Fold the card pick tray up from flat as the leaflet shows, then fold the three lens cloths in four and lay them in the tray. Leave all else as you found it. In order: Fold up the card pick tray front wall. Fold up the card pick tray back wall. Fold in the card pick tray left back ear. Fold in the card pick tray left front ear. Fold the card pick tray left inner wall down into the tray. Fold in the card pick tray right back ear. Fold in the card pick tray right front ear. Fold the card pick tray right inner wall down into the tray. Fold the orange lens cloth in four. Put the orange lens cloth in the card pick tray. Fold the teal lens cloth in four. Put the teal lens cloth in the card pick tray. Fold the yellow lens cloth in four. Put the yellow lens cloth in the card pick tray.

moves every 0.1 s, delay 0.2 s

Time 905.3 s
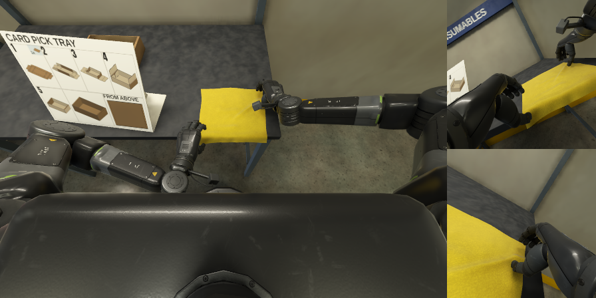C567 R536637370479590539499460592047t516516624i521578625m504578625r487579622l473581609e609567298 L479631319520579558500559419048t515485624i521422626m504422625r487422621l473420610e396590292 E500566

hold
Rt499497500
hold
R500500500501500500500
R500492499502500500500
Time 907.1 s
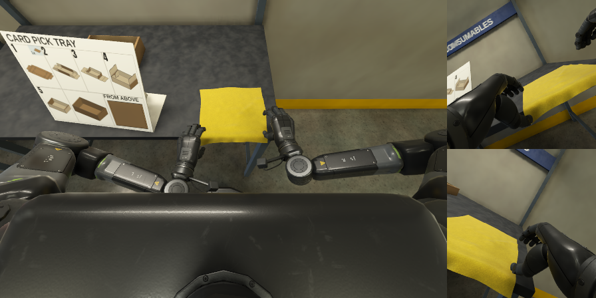C567 R537629329479574564500434576056t515511624i521582625m504582625r487582622l473585609e619577280 L479635317521572566500567426059t514491624i521416626m504416625r487416621l472413610e395596287 E500566

R500531487506500500500e488523498 L498519499505500500500
R499531496503500500500e488519500 L498518500505500500500
R500521501 L498512500
R500509501500500500500
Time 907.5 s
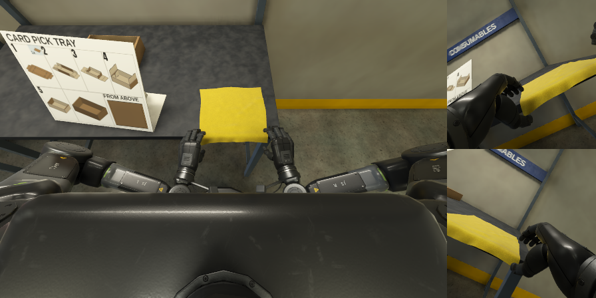C567 R538638317479566572500426567056t515511624i521582625m504582625r487582622l473585609e616587277 L478642317521567571500572431060t514491624i521416626m504416625r487416621l472413610e396600283 E500566

hold
hold
hold
R500500502 L500500502
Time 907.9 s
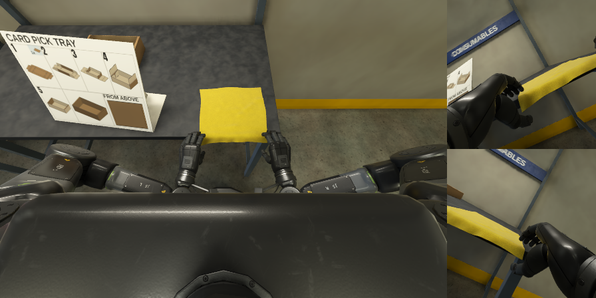C567 R538643317479565573500425567056t515511624i521582625m504582625r487582622l473585609e614590277 L478645317521565573500574433060t514491624i521416626m504416625r487416621l472413610e397601282 E500566

R500500504 L500500504
R500500506 L501501506
R500500506 L501501507
R500500506 L500500507
R500500506 L500500507
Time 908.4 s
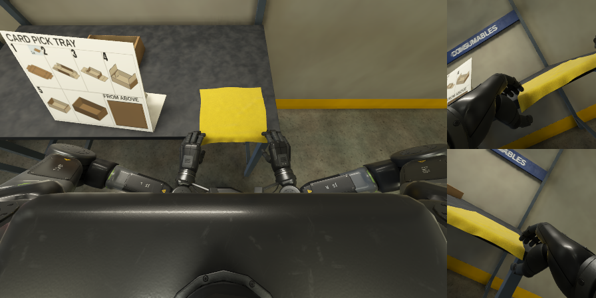C567 R538643318479565573500425567056t515511624i521582625m504582625r487582622l473585609e614589277 L478645318520566573500574433060t514491624i521416626m504416625r487416621l472413610e397601282 E500566

R500500506 L500501507
R500501506 L500501507
R500501506 L500501507
R500500506 L500501506
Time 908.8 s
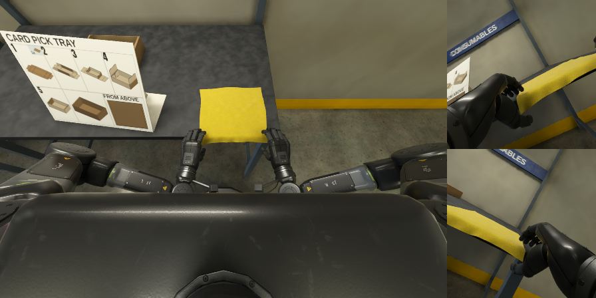C567 R538644321479565573500425567056t515511624i521582625m504582625r487582622l473585609e614589278 L478646320521566573500574433060t514491624i521416626m504416625r487416621l472413610e398601283 E500566

R500500506 L501500506
R500499506 L501499506
R500499506 L500499507
R500499506 L500500507
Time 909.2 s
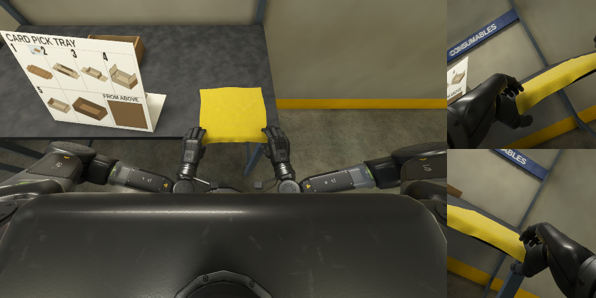C567 R538644323479565573500425567056t515511624i521582625m504582625r487582622l473585609e614589278 L478646323520566573500574433060t514491624i521416626m504416625r487416621l472413610e398601284 E500566

R500500506 L499500507
R499500506 L500500506
R499499507 L500499507
R499498506 L500498506e501497505
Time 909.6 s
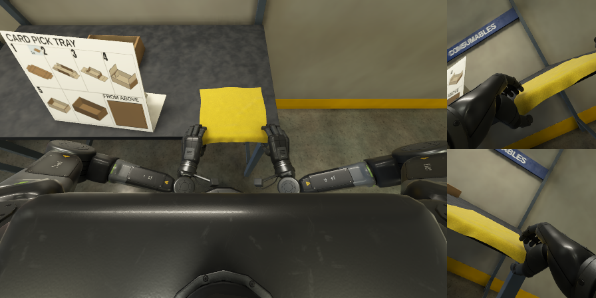C567 R538644325479565573500426567056t515511624i521582625m504582625r487582622l473585609e614588279 L478646325521566573500574433060t514491624i521416626m504416625r487416621l472413610e398600284 E500566

R500496503e500496504 L500496503e500496505
R500495500t500502500i500498500m500499500r500498500l500498500 L500494500t501498500i500501500m500502500r500501500l500501500
R500495499t500506499i500497500r500494500l500494500 L500494498t501494500i500502500m500501500r500505500l500506500
R500496498t500502500i500498500r500499500l500499500 L499494497t500498500i500501500m500501500r500501500l500500499
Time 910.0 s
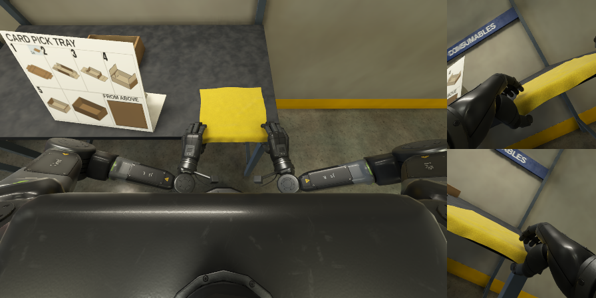C567 R538643327479565573500425567056t515511624i521582625m504582625r487582622l473585609e613588280 L478645327521565573500574433060t514491624i521416626m504416625r487416621l472413610e398599286 E500566

R500496498 L499495496m500501500l500500499
R500496498t500500501r500499500l500499500 L499495495t500499500r500502500l500501500
R499496498t501507499i500497500m500499500r500495500l500495500 L500495496t500493500i500503500m500502500r500505500l500505500
R499496497t500501500i500499500r500499500l500499500 L500494496t500499500i500500499m500501500r500502500l500503500
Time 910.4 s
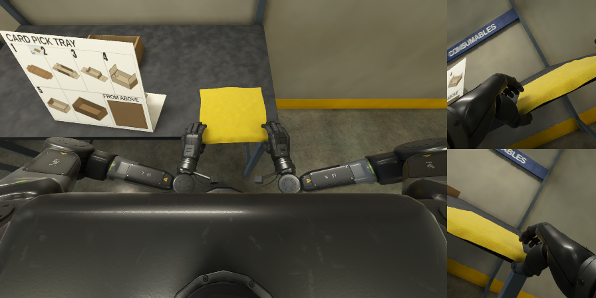C567 R538642326479565573500426567051t515514624i521580625m504581625r487580622l473582609e614587280 L478643326520566573500574433055t515488624i521418626m504417625r487418621l472415609e397599286 E500566

R499497497t500505499i500497500m500498500r500497500l500498500 L500494497t500494500i500504500m500503500r500504500l500504500
R500497498t500499500i500500501m500500501r501500500l500501500 L499494497t500501500m500503500r501500500l500499500
R500496498t500501500i500499500r500498500l500498500 L499494497t500496500i500503500m500501500r500503500l500503500
R500495498t501511498i500494499m500497499r500497500l500496500 L500494497t500502500i500501500m500501500r500499500l500499500
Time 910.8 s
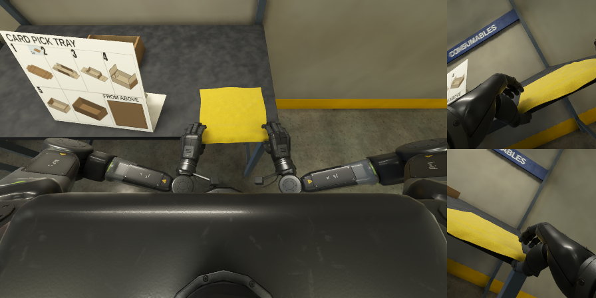C567 R538641325479565573500425567047t515517624i521578625m504580625r487578622l473580609e614586279 L478641325521566573500574433050t515484624i521419625m504419625r487421621l472420609e397598285 E500566

R500495499t500500501i500499500m500499500r499500500l500499500 L500494498t500500499i500501500r500502500l500502500
R500495500t500497501m500497500r500501500l500501500 L500494499t500496500i500503500m500502500r500504500l500504500
R499496501r500502500 Lt500499500i500502500r500501500l500501500
L500497501t500496500i500502500r500503500l500503500
